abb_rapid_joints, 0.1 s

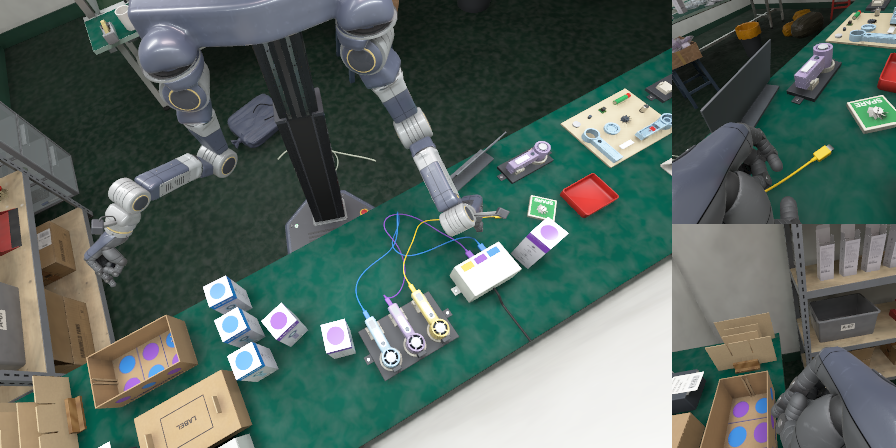R joints 89 12 -48 113 -1 -67 72, 419 -524 306, 71 -3 -71, -6 -100 -1, 0, tips 21 44 80, 17 46 124, 7 44 74, -10 40 66, -22 39 60. L joints 64 25 -60 69 -14 -104 159, 349 494 86, 18 39 -90, 95 -32 4, 16, tips 17 -25 107, 17 -69 108, 6 -44 74, -10 -40 66, -22 -39 60. Torso joints 746. Base. Camera 776 94 1111, -44 -4 -90, 16 98 -12
T_ROB_R: MoveAbsJ [89.4,12.5,-48.4,113.4,-1.3,-67.3,72.2], vmax, fine, tool0;
T_ROB_R: g_MoveTo 0.0;
T_ROB_R: Set_thumb [20.6,43.5,80.4];
T_ROB_R: Set_index [17.4,46.3,124.0];
T_ROB_R: Set_middle [6.6,43.8,73.9];
T_ROB_R: Set_ring [-9.9,40.4,65.9];
T_ROB_R: Set_little [-22.1,39.0,59.9];
T_ROB_L: MoveAbsJ [64.0,25.3,-60.5,69.2,-13.7,-104.4,158.9], vmax, fine, tool0;
T_ROB_L: g_MoveTo 16.4;
T_ROB_L: Set_thumb [16.6,-24.9,106.9];
T_ROB_L: Set_index [17.1,-68.9,107.5];
T_ROB_L: Set_middle [6.2,-43.7,74.5];
T_ROB_L: Set_ring [-10.4,-40.1,66.2];
T_ROB_L: Set_little [-21.5,-38.6,59.8];
Set_torso [746.1];
Set_base [0.0,0.0,0.0];

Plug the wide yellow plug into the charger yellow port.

T_ROB_R: Set_thumb [20.5,43.7,80.3];
T_ROB_R: Set_index [16.7,48.3,125.0];
T_ROB_R: Set_middle [6.6,43.8,73.8];
T_ROB_R: Set_ring [-10.0,39.8,66.6];
T_ROB_R: Set_little [-22.5,39.2,60.0];
T_ROB_L: MoveAbsJ [62.2,29.9,-54.6,59.0,-8.9,-102.6,159.7], vmax, fine, tool0;
T_ROB_L: Set_thumb [16.7,-24.8,106.9];
T_ROB_L: Set_index [17.1,-68.4,107.6];
T_ROB_L: Set_middle [6.2,-43.7,74.6];
T_ROB_L: Set_ring [-10.5,-40.3,66.3];
T_ROB_L: Set_little [-21.2,-38.5,59.8];
Set_base [0.0,0.1,0.0];
